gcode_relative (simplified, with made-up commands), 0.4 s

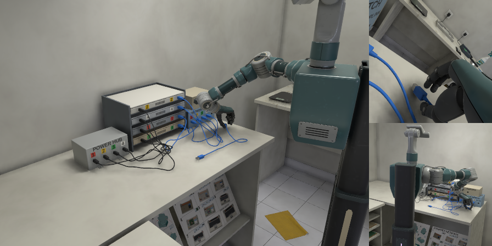R 480 -424 31, -22 -19 -96, -41 -87 27, 25, tips 14 26 124, 24 66 125, 6 67 125, -10 40 66, -21 39 59. Base. Camera 18 971 639, 42 -82 -38, -89 -45 -1

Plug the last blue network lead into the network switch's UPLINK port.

G91 G1 X0.0 Y0.3 Z2.8 A0.2 B-0.5 C-0.3 S25.0
